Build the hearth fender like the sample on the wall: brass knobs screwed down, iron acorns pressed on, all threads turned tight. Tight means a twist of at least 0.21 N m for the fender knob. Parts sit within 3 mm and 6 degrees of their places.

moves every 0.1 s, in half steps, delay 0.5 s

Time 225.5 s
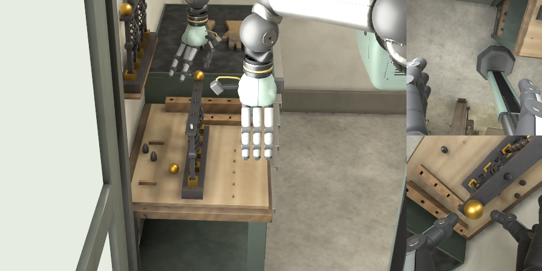C532 R494732710500600499433499426051t500465644i523595636m500534647r477595635e552634750 L527696552500600500503500600126t500576645i523426647m500426647r477426647e583611506

R489500529497428508500i500501499
R490506526497428508500
R491508524496426511500
R494512520496426511500e503514507
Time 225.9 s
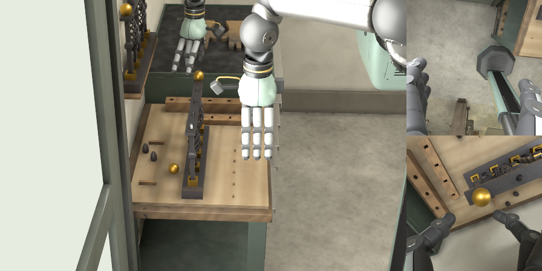C532 R492731715499600496466496406054t500463644i523601630m500535647r477601630e553633751 L527696552500600500503500600126t500576645i523426647m500426647r477426647e583611506

R493516518499426512500e498524505
R493524514499426512500e497522503
R491528510499424513500e498526505
R491534508500426515500
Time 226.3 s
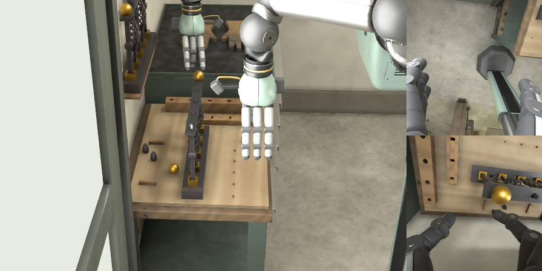C532 R488732722497599490526492404054t500463644i523602629m500535647r477602629e556633754 L527696552500600500503500600126t500576645i523426647m500426647r477426647e583611506

R487538506500426515500
R482542499500426515500e482528488
R478546494503426516500
R475552489504428518500
